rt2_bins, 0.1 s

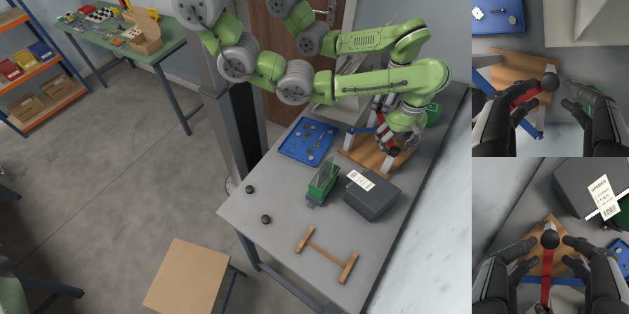R 553 37 140, 0 0 -100, -74 -67 0, 38, tips 18 -27 146, 18 27 146, -18 26 146, -18 -27 146. L 457 196 139, 0 0 -100, -2 100 0, 38, tips 18 27 146, 18 -27 147, -18 -27 147, -18 26 147. Base. Camera 601 -597 817, -51 36 -78, 74 65 -18

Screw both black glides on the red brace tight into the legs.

0 127 125 128 128 128 173 178 128 128 128 128 128 128 128 128 128 128 128 128 126 131 128 128 128 173 177 128 128 128 128 128 128 128 128 128 128 128 128 128 128 128
